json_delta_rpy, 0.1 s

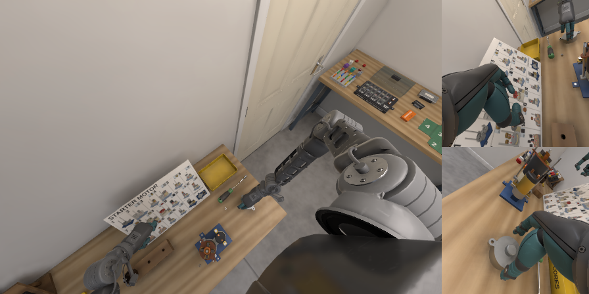R 173 -242 50, 9 -2 -100, 26 97 0, 85, tips 15 -4 124, 23 93 128, 7 98 125, -10 40 66. L 401 161 232, 0 1 -100, -34 94 0, 13, tips 17 -27 106, 18 -67 108, 6 -44 74, -10 -40 66. Base. Camera 200 -46 1027, 28 -32 -90, -75 -66 0

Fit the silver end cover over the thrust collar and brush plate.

{"right": {"position": {"x": -0.2, "y": 0.0, "z": -6.7}, "index": {"index_x": -0.6, "index_y": -2.6, "index_z": 0.7}}}
